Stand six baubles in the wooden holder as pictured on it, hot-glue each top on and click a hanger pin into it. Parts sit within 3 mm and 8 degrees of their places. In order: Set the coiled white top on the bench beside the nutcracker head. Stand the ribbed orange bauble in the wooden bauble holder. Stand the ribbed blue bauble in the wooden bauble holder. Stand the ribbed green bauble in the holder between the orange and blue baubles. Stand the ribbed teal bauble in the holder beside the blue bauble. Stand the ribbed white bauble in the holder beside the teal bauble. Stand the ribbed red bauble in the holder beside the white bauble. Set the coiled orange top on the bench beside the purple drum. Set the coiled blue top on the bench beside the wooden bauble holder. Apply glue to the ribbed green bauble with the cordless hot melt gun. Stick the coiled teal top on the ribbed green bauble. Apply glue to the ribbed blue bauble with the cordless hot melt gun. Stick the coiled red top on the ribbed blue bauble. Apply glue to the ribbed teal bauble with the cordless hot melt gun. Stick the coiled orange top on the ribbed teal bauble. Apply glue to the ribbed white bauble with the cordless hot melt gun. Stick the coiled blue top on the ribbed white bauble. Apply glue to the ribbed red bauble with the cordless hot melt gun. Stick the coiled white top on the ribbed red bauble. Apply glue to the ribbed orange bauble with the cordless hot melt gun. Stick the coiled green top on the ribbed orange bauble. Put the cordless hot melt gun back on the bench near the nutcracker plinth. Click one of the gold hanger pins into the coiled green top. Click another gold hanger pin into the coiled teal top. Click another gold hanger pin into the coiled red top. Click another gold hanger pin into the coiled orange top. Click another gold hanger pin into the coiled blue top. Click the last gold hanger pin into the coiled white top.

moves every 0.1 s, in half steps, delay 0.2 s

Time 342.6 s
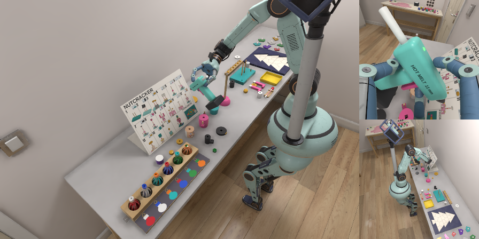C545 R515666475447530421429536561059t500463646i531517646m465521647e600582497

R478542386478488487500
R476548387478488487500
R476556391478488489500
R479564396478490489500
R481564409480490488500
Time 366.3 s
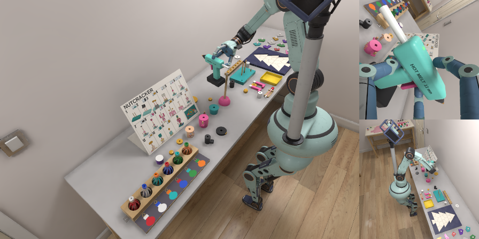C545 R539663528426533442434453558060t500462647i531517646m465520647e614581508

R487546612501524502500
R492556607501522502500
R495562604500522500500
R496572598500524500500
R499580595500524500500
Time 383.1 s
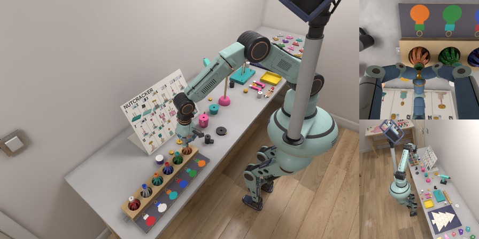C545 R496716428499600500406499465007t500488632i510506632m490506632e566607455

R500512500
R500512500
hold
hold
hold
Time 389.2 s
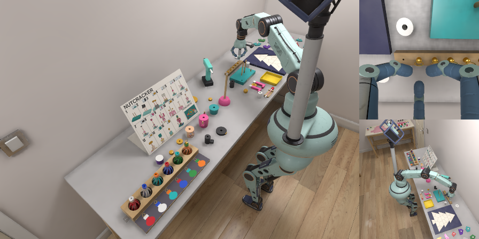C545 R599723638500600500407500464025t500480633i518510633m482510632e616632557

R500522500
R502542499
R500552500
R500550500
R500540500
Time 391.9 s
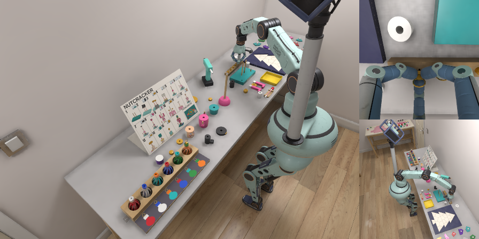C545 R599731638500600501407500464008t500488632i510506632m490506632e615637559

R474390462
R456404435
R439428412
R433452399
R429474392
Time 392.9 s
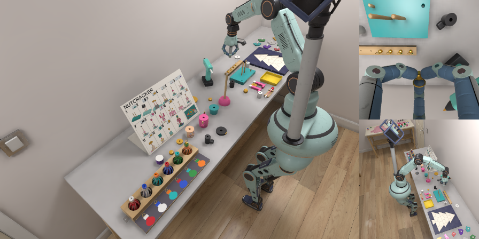C545 R574698602500600501407500464008t500488632i510506632m490506632e607597530

R427496391
R426496390
R426496390498502501500
R428496391
R430498390
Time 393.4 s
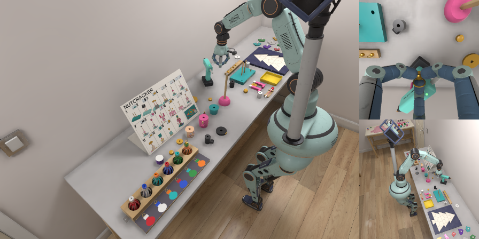C545 R552697568500600501407500464008t500488632i510506632m490506632e602588513

R432496389
R435496385
R436496384
R436496384
R438496383
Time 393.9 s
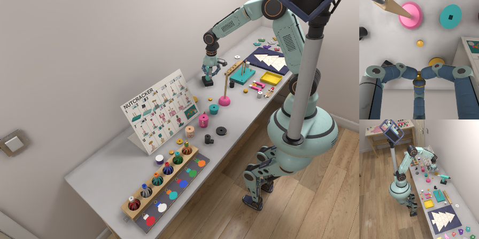C545 R536696540500600501406500465008t500488632i510506632m490506632e597585501

R443498383
R445498382
R446496381
R447496379
R450496380
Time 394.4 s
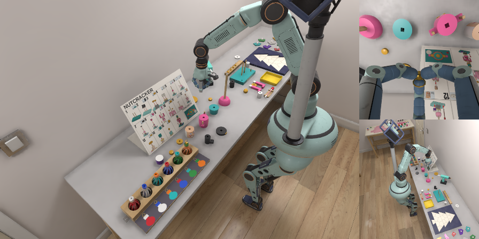C545 R519695505500600501406500465008t500488632i510506632m490506632e591585490

R453496376
R453498378
R453498378
R453498376
R453496373
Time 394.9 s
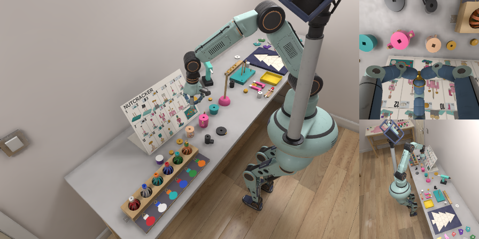C545 R506694471500600501406500465008t500488632i510506632m490506632e583589478

R454498375
R454502380
R453510378
R455520381
R461536392
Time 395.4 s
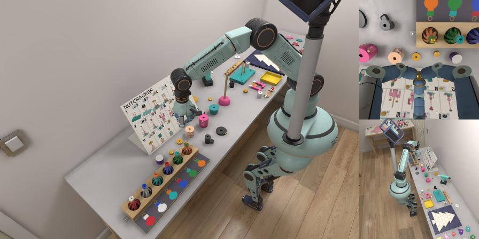C545 R494694437500600501406500465008t500488632i510506632m490506632e572599463

R466550412
R479554446
R489550474
R497528495
R500510500
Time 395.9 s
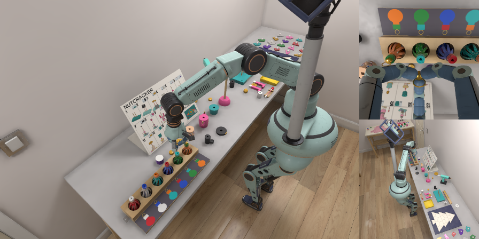C545 R485705414500600500406500465008t500488632i510506632m490506632e562616448

hold
hold
R499516503
R499530503
R499532503
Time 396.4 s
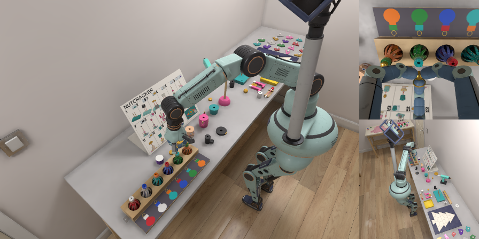C545 R485708414499600500406499465008t500488632i510506632m490506632e561618447

R500526500
R500518500
R500512500
R500508500
R500508500
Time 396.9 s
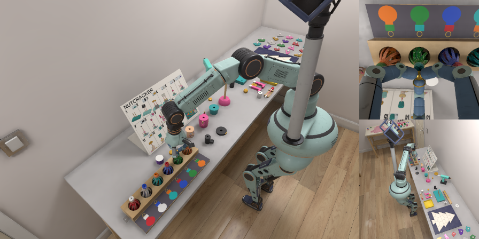C545 R485715414499600500406499465008t500488632i510506632m490506632e560620447

R500510500
R500512500
R500512500
R500514500
Ri490494492
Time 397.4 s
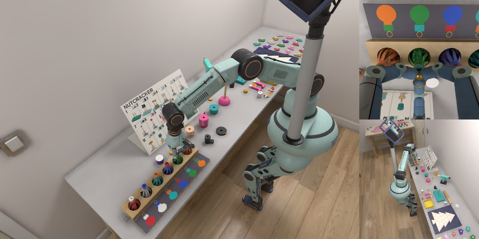C545 R485717414499600500406499465008t500488631i510506632m490506632e559621446

hold
hold
R500504500t500503498i495497496m505497496
R500502500t500500501i499500500m501500500
R500500500t500498500i502501500m498501500
Rt500496500i504502500m496502500
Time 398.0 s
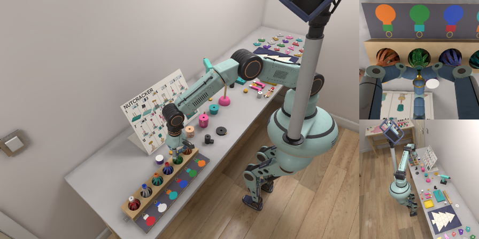C545 R485717414499600500406499465008t500488631i510506631m490506631e559622446

R500496500t500492500i506504500m494503500
R500490500i506504501m494503501
R500488500
Ri502501501
R499498498
Rt500500501
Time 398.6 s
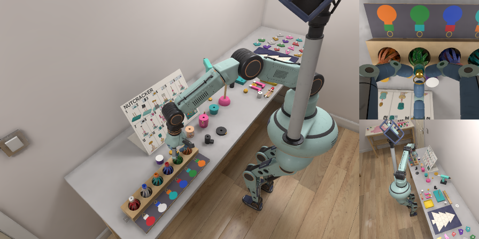C545 R485716414499600500406499465024t500480632i517510632m483510632e560621447

hold
hold
R501466502
R501428502
R502396499
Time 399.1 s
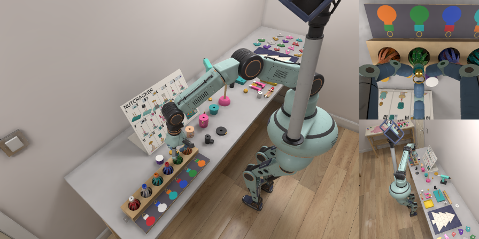C545 R485715414500600500406500465025t500480633i518510633m482510632e560621446

R501382502
R504372507
R510374520
R526396552
R541420585
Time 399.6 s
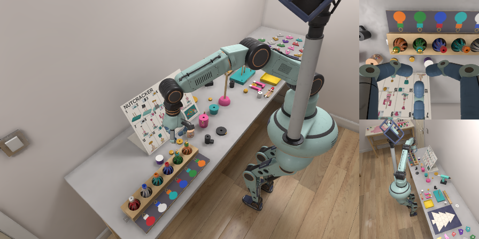C545 R486685415499600500406499465025t500480633i518510633m482510632e565611449

R552450606
R558478614
R561498619
R561508619
R560514618
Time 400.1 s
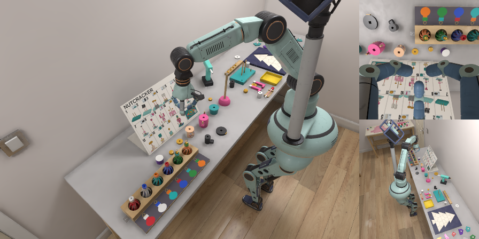C545 R496670437499600499406499465025t500480633i518510633m482510632e579592463

R560514618
R561514619
R561516619
R560516618
R560516618
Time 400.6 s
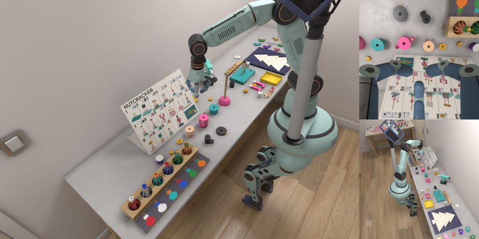C545 R514673473499600499406499465025t500480633i518510633m482510632e595581477

R560514618
R559514616
R560514618
R557516617
R559516620
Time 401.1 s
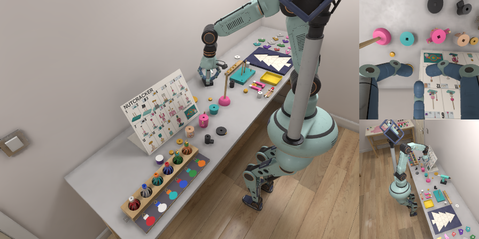C545 R530677505499600499406499465025t500480633i518510633m482510632e606577485

R558514619
R558514619
R558516619
R559516620
R558516619
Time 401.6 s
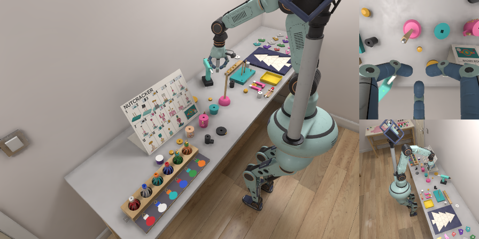C545 R545681534499600499406499465025t500480633i518510633m482510632e610577493

R559516620
R558516619
R558516619
R557516621
R556516619
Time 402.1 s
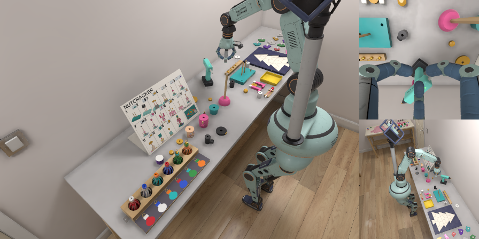C545 R563685570499600499406499465025t500480633i518510633m482510632e609582506

R559516620
R559518620
R559524620502498499500
R555532616
R554546614502500499500
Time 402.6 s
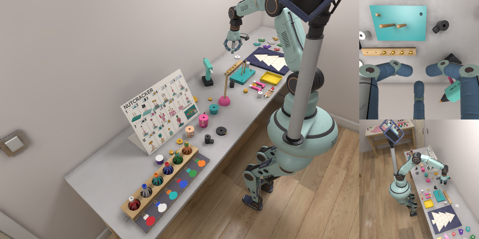C545 R577689599499600500406499465025t500480633i518510633m482510632e610592526

R549566601
R543586588
R527600558
R514606531
R502586513
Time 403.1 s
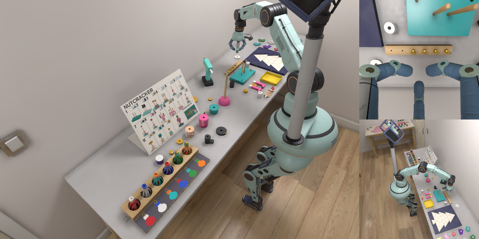C545 R591704627500600499407499464025t500480633i518510633m482510632e613614547

R497562504
R497532499
R499512498
hold
hold
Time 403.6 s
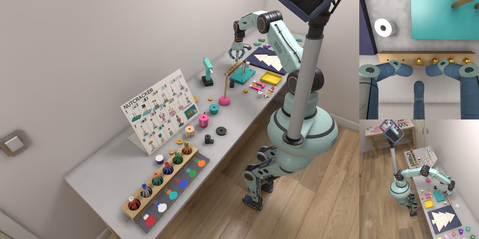C545 R593723631500600500407500464025t500480633i518510633m482510632e613625554

R498520501
R498542501
R498552501
R500548500
R500540500
R500528500
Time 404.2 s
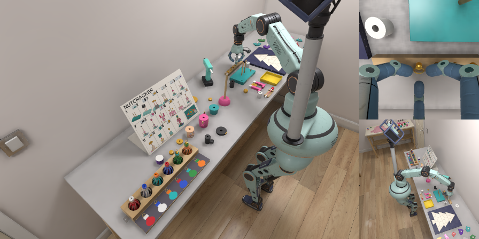C545 R593731631500600500407500464025t500480633i518510633m482510632e612629555

R500512500
R502504499
hold
hold
R500500500t500505500i496498500m504498500
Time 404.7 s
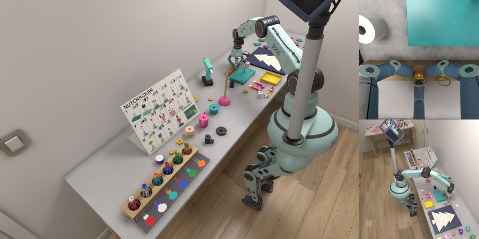C545 R593736631500600500407500464025t500480632i518510632m482510632e612633556

R500498500
R500498500i496498500m501500500
Rt500504500i496497500m499501500
Rt500504500i496497500m498501500
Rt500504500i496497500
Rt500500499i499499499m502499499
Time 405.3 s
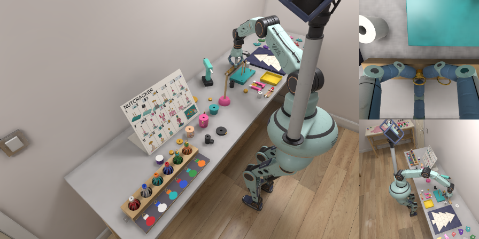C545 R593736631500600500407500464016t500486632i513507633m484510633e612632556

Rt500502498i495497496m506496497
R500500500t500505496i492495493m510494494
Rt500507496i491494493m510494494
Rt500507496i492495495
Rt500505497i494496496m504498498
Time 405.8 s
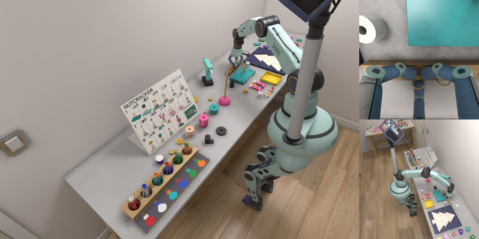C545 R593736631500600500407500464008t500488632i509506631m488507630e612632556

R500494500
R500468500m504497498
R500434500
R497402499
R492388493
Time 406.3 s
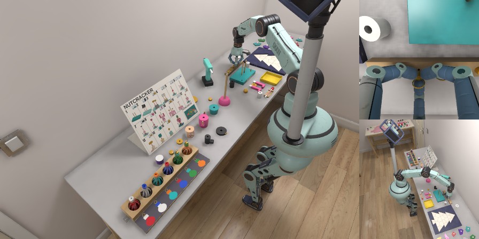C545 R593731631500600500407500464008t500488632i509506631m488507630e612631556

R474388475
R455398456t500506496i494495495m506496496
R433426435i493494494m507495495
R417454421t500507495i492493494m508495495
R413480409
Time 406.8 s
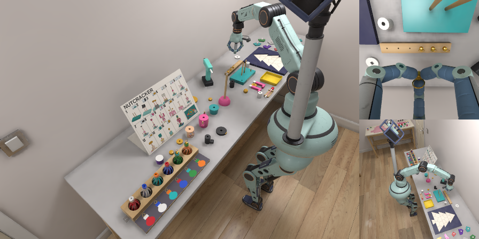C545 R586703624500600501407500464008t500488632i509506631m489507630e611614547

R415494404
R423500398i493494494m506495495
R431500391i492494493m507495494
R438500388i493494494m506495495
R442498386t500506496i494495495m505496496
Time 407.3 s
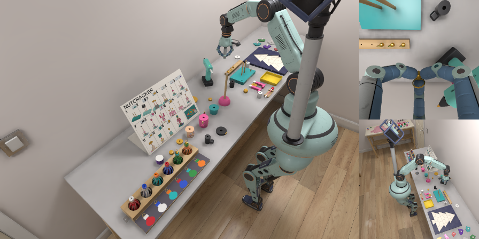C545 R564699598500600501407500464008t500488632i510505632m489506630e603600531

R445498384t500507495i493494494m506495495
R450500384t500508495i492493494m507495495
R453500381
R455498381
R455498377m507494494
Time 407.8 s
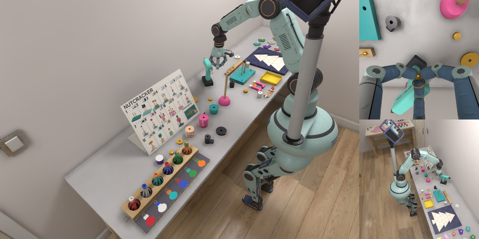C545 R550699569500600501407500464008t500488632i510505632m489506630e599590514

R456500379
R458500378
R458502378
R459508380
R458514382
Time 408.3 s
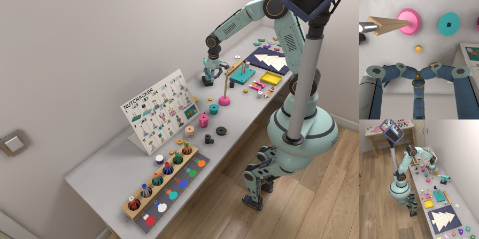C545 R537699533500600501407500464008t500488632i509505632m489506630e598584499

R460530386
R464546399
R474558430
R484560461
R494540483
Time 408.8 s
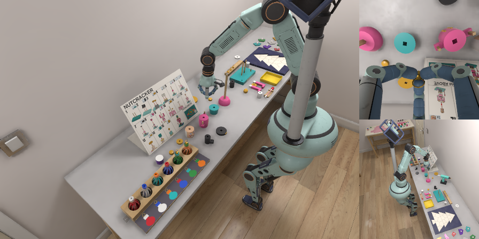C545 R528705505500600501407500464008t500488632i509505632m489506630e592585490

R500514496t500507495i494493495m505495496
Rt500506496i496495496m503496497
hold
Rm504496497
Rt500505496i495497497 B500502500
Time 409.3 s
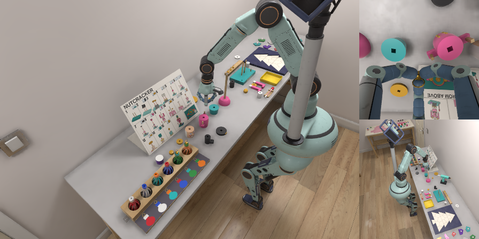C545 R526714499500600500407500464008t500488632i510504632m488506631e586588489

B500506500
Rm506497496 B500511500
B500515500
B500519500
Rt500503498i494499496m506497495 B500523500
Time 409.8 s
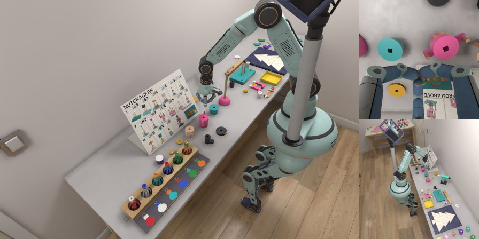C545 R524714497499600500407499464007t500490631i511503632m487505631e585588487

B500526500
B500530500
Rm507497495 B500532500
B500534501
B500535501
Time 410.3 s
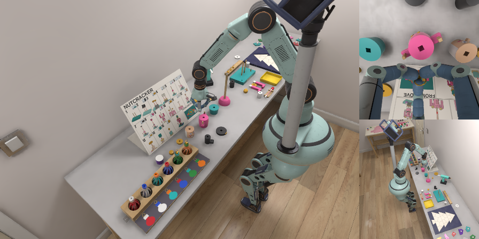C545 R517714488499600500407499464007t500490631i510503632m487505631e576588477

R500500500 B500537500
Ri493500497 B500538500
Rt500502499 B500538500
B500538500
Ri493500496 B500537500
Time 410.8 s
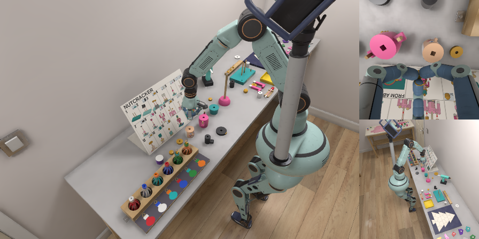C545 R504714473500600500407500464007t500490631i510503632m487505631e564588462

B500535501
Rm508497494 B500533501
B500530500
Ri493501496 B500528500
B500525500
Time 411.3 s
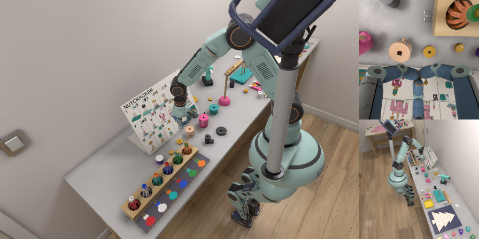C545 R491714457500600500407500464007t500490631i510503632m487505631e551588447

Ri492501496 B500521500
Ri493499496 B501516500
B501512500
B500508500
Rm509498494
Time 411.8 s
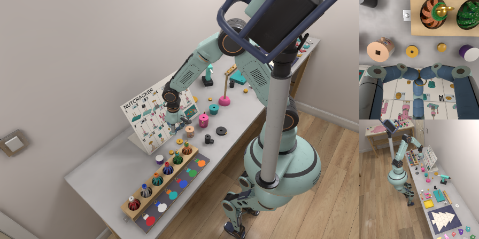C545 R483714447500600500407500464007t500490631i509505632m487506631e543588438

hold
hold
hold
Rt500501500
hold
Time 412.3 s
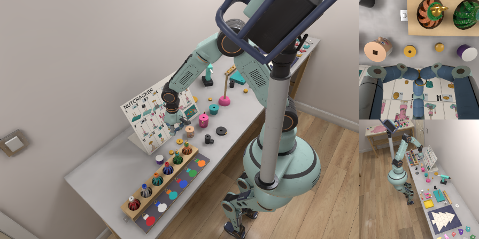C545 R482714446500600500407500464007t500490631i509505632m487506631e542588436

Rt500504498i494496496m505497498
hold
hold
Rt500505497
R499500498
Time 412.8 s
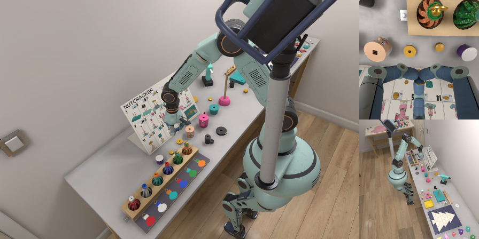C545 R482714446500600500407500464004t500490632i508504631m490505630e542588436

R488498477
R473496447
R459494415
R450494398
R445492387t500505496i494496495m505497497
R443492383t500506495i493495494m506496496
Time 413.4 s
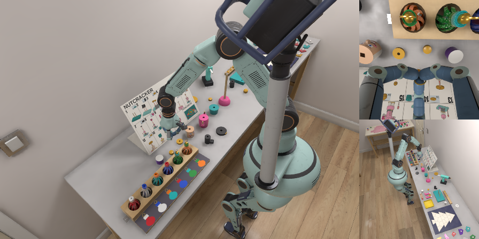C545 R477713436500600500407500464004t500491632i507505632m490505630e539589432

R442490381498502501500t500507494i492495493m507495495
R443492383i491495493
R441492384
R441492384
R443492383
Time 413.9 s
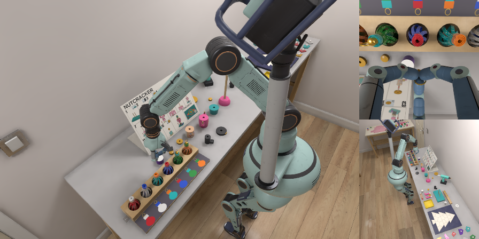C545 R463711407500600500406500465004t500491632i508505632m490505630e530596417

R442492381t500506495i492495494m506496496
R445492389t500507494i491495493m507495495
R449494400
R459496420
R471496443
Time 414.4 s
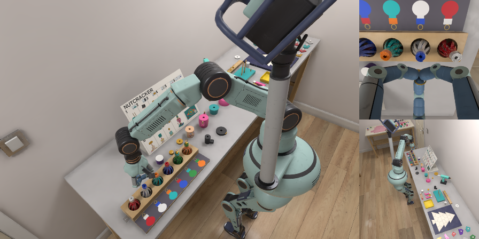C545 R447708372500600500406500465004t500491632i507505632m490505630e521610401

R485496467t500507495i492495494m506495496
Rt500505496i495496496m504496498
hold
R499500503
hold
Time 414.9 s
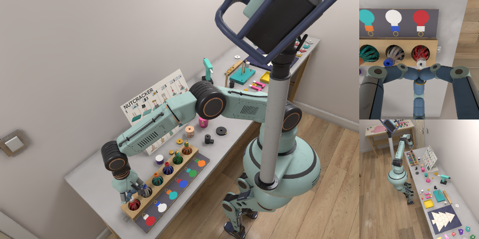C545 R440707359500600500406500465004t500491632i507504632m490505630e517619393

hold
R494516501500502500500
R487530502
R489534501
R496528500
